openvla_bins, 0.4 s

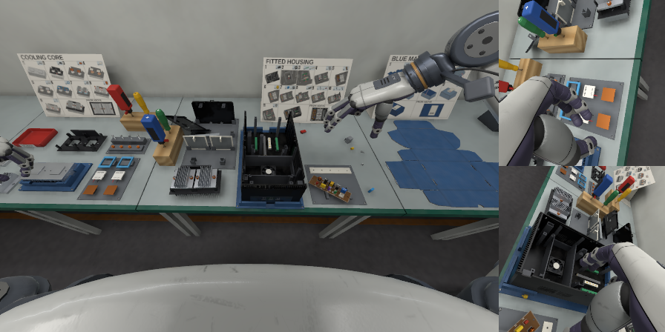R 259 -92 434, 0 58 81, -97 -21 15, 96, tips 15 -10 124, 23 101 125, 6 103 125, -10 40 67, -21 39 61. L -620 21 446, -22 64 73, -71 41 -58, 20, tips 15 -29 124, 23 -65 125, 6 -64 125, -10 -40 66, -21 -39 60. Base. Head 0 54. Camera 614, 0 -58 -81

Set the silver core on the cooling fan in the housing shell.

75 138 150 128 118 122 156 128 138 128 128 124 128 128 118 128 128 128 128 128 128 128 186 129 150 134 156 145 148 128 134 128 128 122 128 128 122 128 128 128 128 128 128 128 128 128 128 128 128
